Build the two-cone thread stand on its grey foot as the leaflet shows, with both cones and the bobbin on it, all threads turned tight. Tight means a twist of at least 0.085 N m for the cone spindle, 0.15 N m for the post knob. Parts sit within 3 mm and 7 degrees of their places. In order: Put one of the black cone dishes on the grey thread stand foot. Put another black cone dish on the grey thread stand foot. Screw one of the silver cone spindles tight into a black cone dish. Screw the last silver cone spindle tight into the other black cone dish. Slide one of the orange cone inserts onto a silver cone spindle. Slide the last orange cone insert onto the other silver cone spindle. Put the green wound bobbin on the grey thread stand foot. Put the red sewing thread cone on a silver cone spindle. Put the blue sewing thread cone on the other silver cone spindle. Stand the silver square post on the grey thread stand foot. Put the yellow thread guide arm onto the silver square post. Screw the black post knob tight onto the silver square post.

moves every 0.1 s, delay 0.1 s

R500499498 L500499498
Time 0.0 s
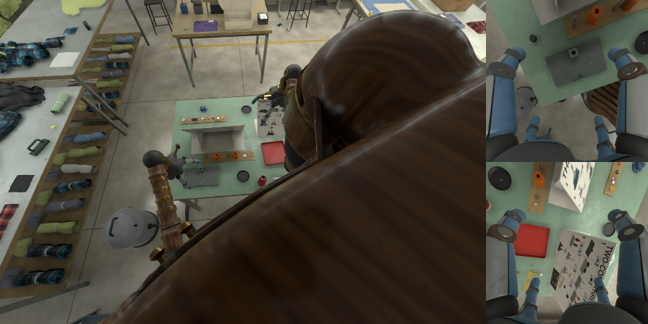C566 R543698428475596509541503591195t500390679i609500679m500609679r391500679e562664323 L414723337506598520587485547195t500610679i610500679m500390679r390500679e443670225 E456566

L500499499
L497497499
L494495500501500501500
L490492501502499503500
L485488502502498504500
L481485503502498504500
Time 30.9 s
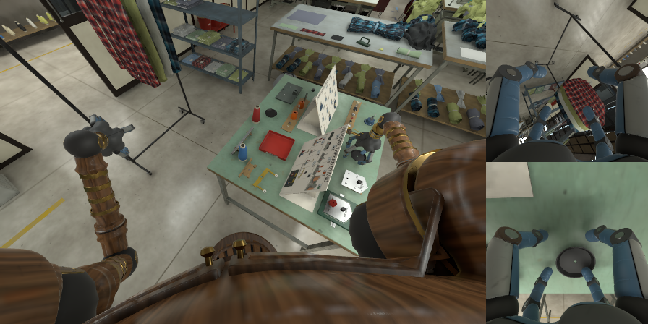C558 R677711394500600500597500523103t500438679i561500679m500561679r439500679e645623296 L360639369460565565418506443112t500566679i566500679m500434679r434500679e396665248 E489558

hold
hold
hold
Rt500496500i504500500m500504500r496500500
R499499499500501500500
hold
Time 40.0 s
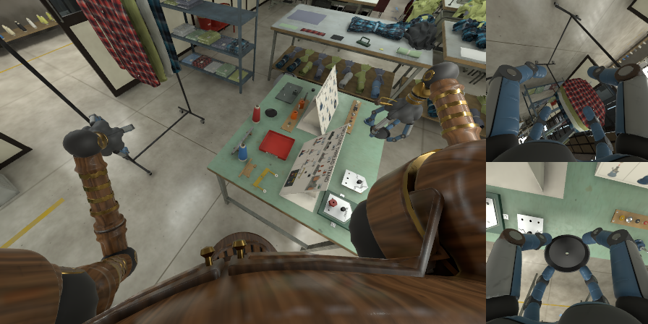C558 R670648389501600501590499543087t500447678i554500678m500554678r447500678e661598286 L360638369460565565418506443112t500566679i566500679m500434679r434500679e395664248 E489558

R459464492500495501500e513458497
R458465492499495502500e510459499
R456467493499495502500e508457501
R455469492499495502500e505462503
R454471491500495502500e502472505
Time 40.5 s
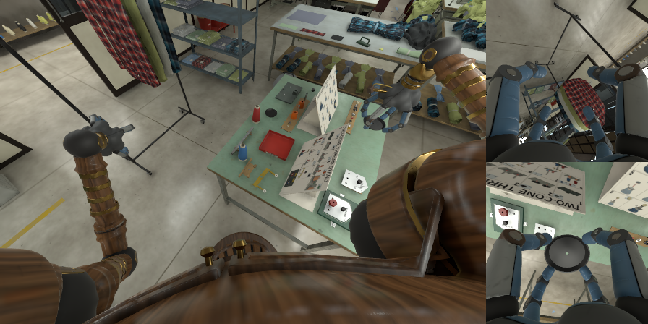C558 R647629385502600500586498551087t500447678i554500678m500554678r447500678e667575284 L360638369460564565418506443112t500566679i566500679m500434679r434500679e395665248 E489558

R453472492500496501500e501470506
R452474492500496501500e499472510
R451476491499495502500e497481514
R451477491499495502500e496489518
R450478492500495501500e494476518
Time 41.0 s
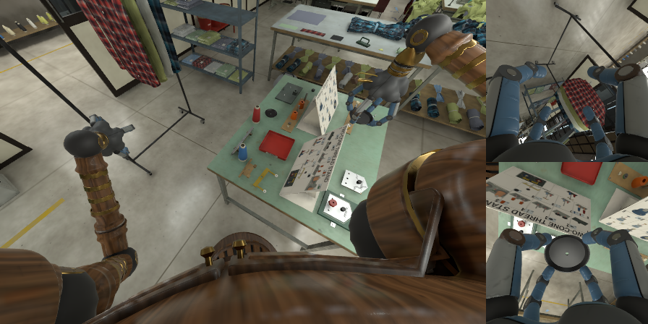C558 R622616381501600500581499558087t500447678i554500678m500554678r447500678e667563289 L360638369460565565418506443112t500566679i566500679m500434679r434500679e396665248 E489558

R449480492500495501500e493467518
R449481490500495501500e491475521
R448482490500495501500e490485524
R448484491499496501500e487490530
R448485491499496501500e485490532
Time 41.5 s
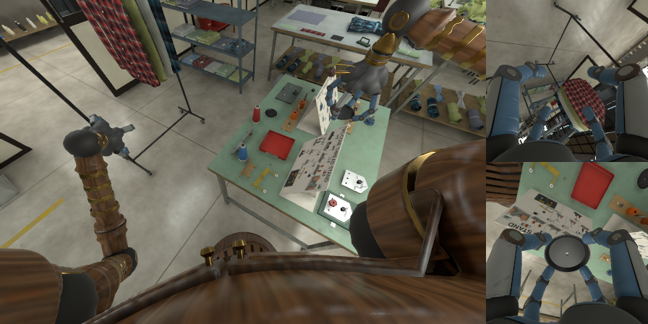C558 R597607376501600501576499565087t500447678i554500678m500554678r447500678e663551297 L360638369460565565418506443112t500566679i566500679m500434679r434500679e396664248 E489558

R447487491500495501500e484488531
R447487491500495501500e482487532
R447488490500495501500e479489534
R448490490500495501500e476489535
R448491490499495501500
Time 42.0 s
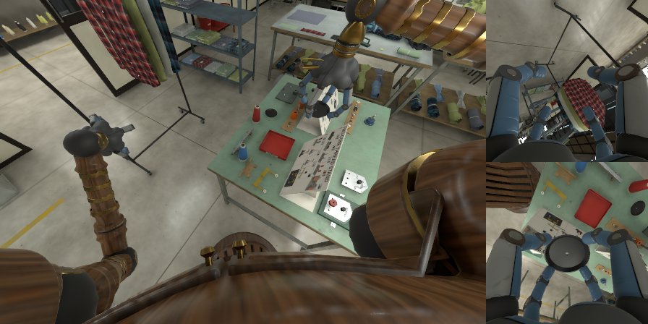C558 R568600372501600501570499571087t500447678i554500678m500554678r447500678e654544314 L360638369460565565418506443112t500566679i566500679m500434679r434500679e396664248 E489558

R447491490499495501500
R447493490500495501500
R448494490500496501500e466490534
R448495490500495501500e463489533
R448496490500495501500e460492533
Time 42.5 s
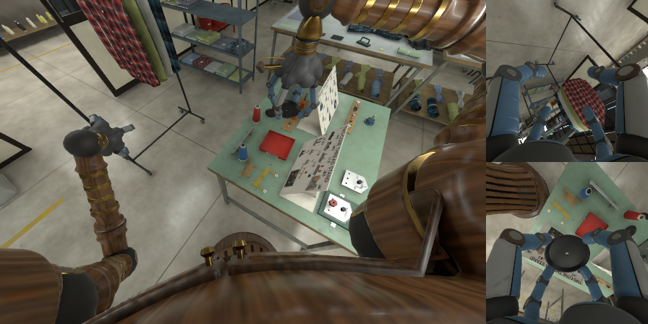C559 R536596366501600500563499578087t500447678i554500678m500554678r447500678e633536338 L360638369460565565418506443112t500566679i566500679m500434679r434500679e396664248 E489558

R448497490500495501500e458494532
R448499490500495501500e456495530
R448500490500495501500e454496528
R449501490500494501500e452499526
R449502490501494501500e452499523
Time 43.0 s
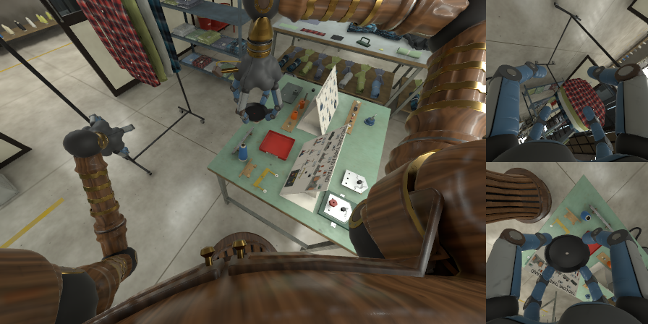C559 R510596362501600500556500583087t500447678i554500678m500554678r447500678e613532351 L360638369460565565418506443112t500566679i566500679m500434679r434500679e396664248 E489558

R449504490501494501500e451501521
R450505490500494501500e451502518
R450507490500493501500
R450509490500492501500
R452513490500492501500
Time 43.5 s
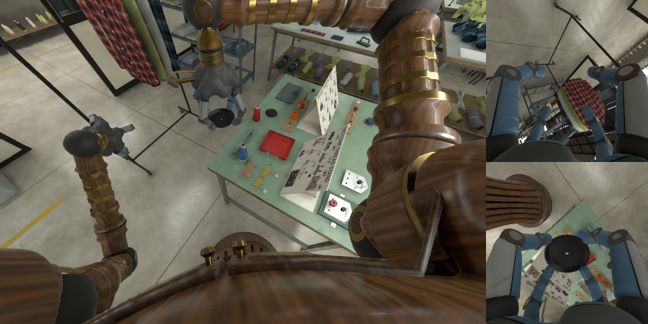C559 R481598357501600500545500589087t500447678i554500678m500554678r447500678e584532362 L360638369460565565418506443112t500566679i566500679m500434679r434500679e397665248 E489558

R455516491501492501500e455510508
R463517492501491501500e461509505
R472516494501492501500
R483513496500494502500
R492509498500496502500
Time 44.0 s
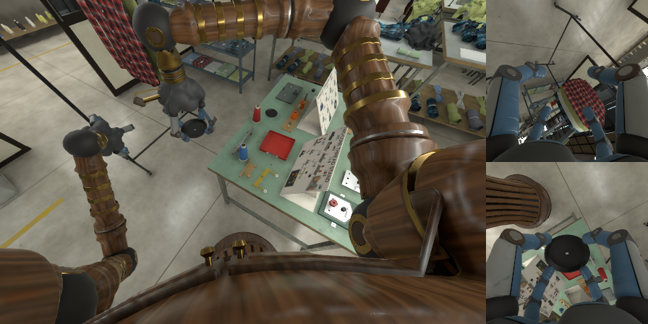C558 R457608352501600500529500596087t500447678i554500678m500554678r447500678e559539367 L360639369460565565418506443112t500566679i566500679m500434679r434500679e397665248 E489558

R499505499i487501497m499485496r513499497
hold
hold
hold
hold
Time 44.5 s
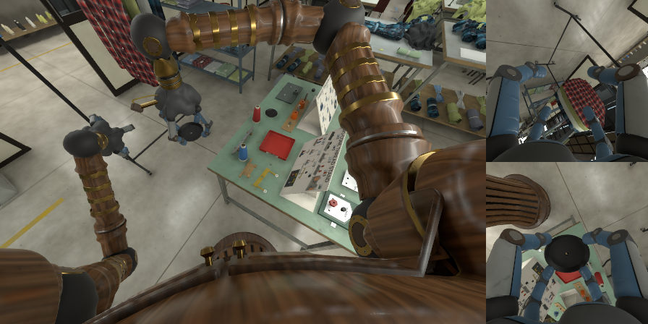C559 R455610352500600500527500596087t500447678i553500678m500554678r447499678e558540367 L360638369460565565418506443112t500566679i566500679m500434679r434500679e397665248 E489558

hold
hold
R503499500
hold
R503500499
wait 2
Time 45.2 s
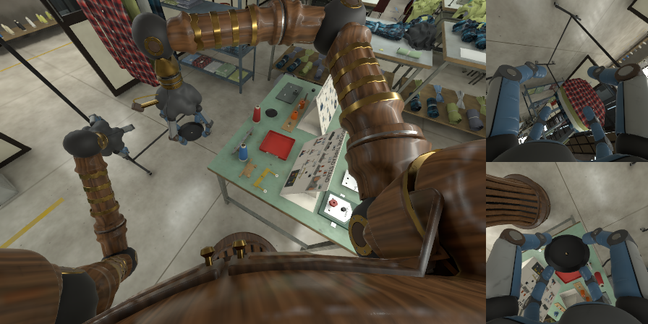C559 R456610352500600500527500596087t500447678i553500678m500554678r447499678e559540367 L360638369460565565418506443112t500566679i566500679m500434679r434500679e397665248 E489558

R501499499 B500501499
Ri487500497m501486496r513500497 B502505495
B506512490
B509519484
B512525477
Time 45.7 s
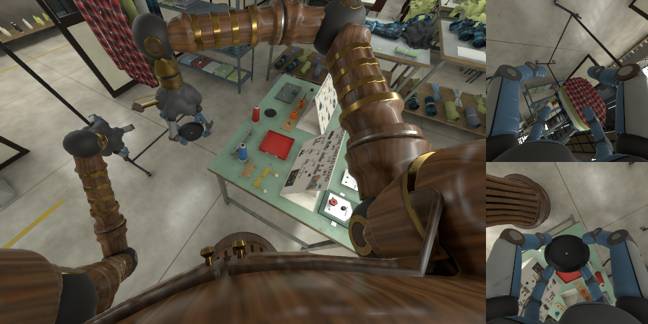C558 R455610353500600500527500596087t500447678i553500678m500553678r447499678e558540367 L360638369460564565418506443112t500566679i566500679m500434679r434500679e396665248 E489558

B515531471
B518536467
B520541462
B523546458
B525550454
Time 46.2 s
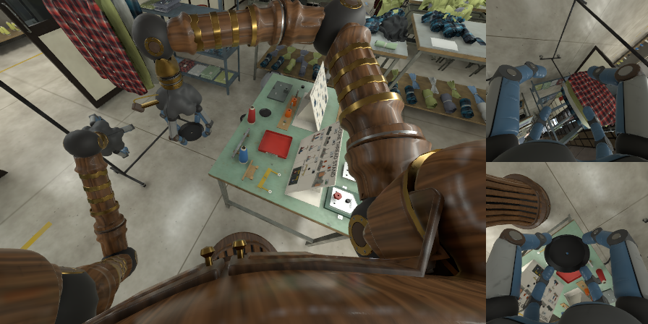C558 R455610353500600500527500596087t500447678i554500678m500553678r447499678e558540367 L360638369460565565418506443112t500566679i566500679m500434679r434500679e396664248 E489558

B527553451
B529556448
B530558446
B530559445
B530559445
